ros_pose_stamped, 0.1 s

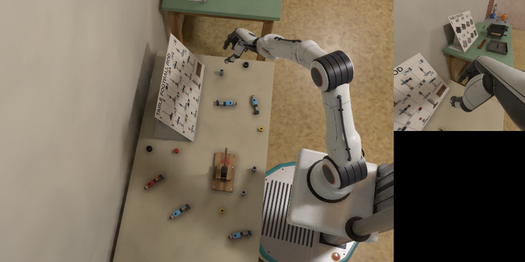R 566 -495 245, 51 22 -83, 31 -95 -6, 32, tips 21 30 176, 21 104 178, 9 62 106, -14 57 93, -30 55 84. Base. Camera 404 454 1759, 12 -34 -93, -97 -25 -4
pose: {position: {x: 0.5659, y: -0.4953, z: 0.2450}, orientation: {x: -0.947, y: -0.142, z: -0.279, w: 0.076}}
gripper: {position: 0.0319}
thumb: {thumb_x: 0.0211, thumb_y: 0.0295, thumb_z: 0.1764}
index: {index_x: 0.0212, index_y: 0.1038, index_z: 0.1779}
middle: {middle_x: 0.0090, middle_y: 0.0617, middle_z: 0.1055}
ring: {ring_x: -0.0140, ring_y: 0.0571, ring_z: 0.0935}
little: {little_x: -0.0304, little_y: 0.0555, little_z: 0.0843}
base: {forward: 0.0000, left: 0.0000, turn_left: 0.000}

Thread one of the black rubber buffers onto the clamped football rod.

pose: {position: {x: 0.5224, y: -0.5427, z: 0.2448}, orientation: {x: -0.937, y: -0.127, z: -0.317, w: 0.070}}
thumb: {thumb_x: 0.0208, thumb_y: 0.0288, thumb_z: 0.1765}
index: {index_x: 0.0209, index_y: 0.1039, index_z: 0.1779}
middle: {middle_x: 0.0089, middle_y: 0.0616, middle_z: 0.1062}
ring: {ring_x: -0.0141, ring_y: 0.0573, ring_z: 0.0934}
little: {little_x: -0.0303, little_y: 0.0559, little_z: 0.0845}
base: {forward: 0.0000, left: 0.0002, turn_left: 0.000}
